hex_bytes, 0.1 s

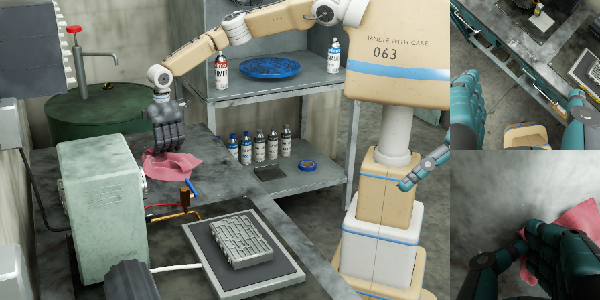R -239 801 1696, 0 100 -1, 52 0 -86, 0, tips 0 -9 177, 43 13 183, 14 13 183, -14 13 183, -43 13 183. L 479 589 949, -41 82 -40, -87 -21 45, 156, tips 0 97 180, 43 -93 183, 14 -93 183, -14 -93 183, -43 -93 183. Camera 837, -1 44 90, 100 2 0

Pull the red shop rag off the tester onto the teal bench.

7E276D809800800800FFF8008117F8800800800800800800800800800800800800800800800800800800000800800800800800800800800800800800800800800800
